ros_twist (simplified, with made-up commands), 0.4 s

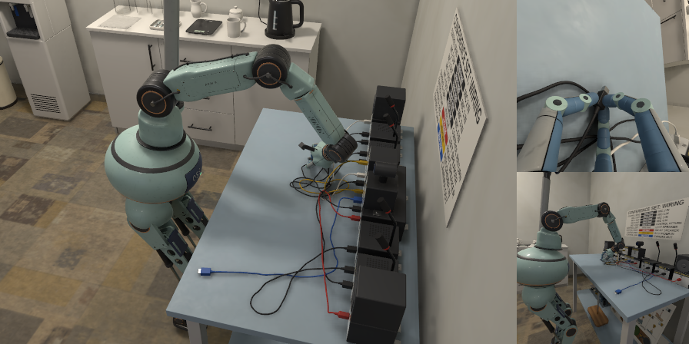R 461 192 20, -40 60 -69, 54 77 35, 10, tips 0 -16 144, 7 4 143, -12 8 144. Base. Camera 596 -1158 1027, -20 76 -62, 97 25 0

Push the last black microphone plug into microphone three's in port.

twist: {linear: {x: 0.011, y: -0.051, z: 0.148}, angular: {x: 0.04, y: 0.02, z: -0.42}}
gripper: {position: 0.000}
thumb: {thumb_x: 0.000, thumb_y: -0.016, thumb_z: 0.009}
index: {index_x: 0.022, index_y: 0.013, index_z: 0.018}
middle: {middle_x: -0.022, middle_y: 0.014, middle_z: 0.016}
cmd_vel: {linear: {x: 0.000, y: 0.000}, angular: {z: 0.000}}
